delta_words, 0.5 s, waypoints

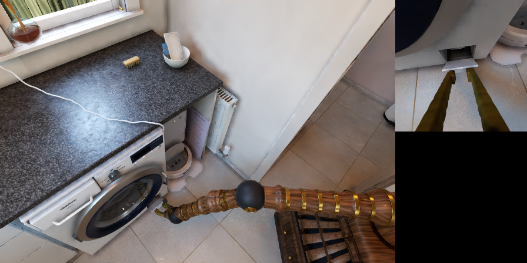R -120 1613 478, -35 86 37, 72 0 69, 40. Camera 1712, 7 81 59, 100 -9 0

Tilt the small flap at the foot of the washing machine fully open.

R right 19 down 45 near 16 tipnear 2 tipright 1 close 4
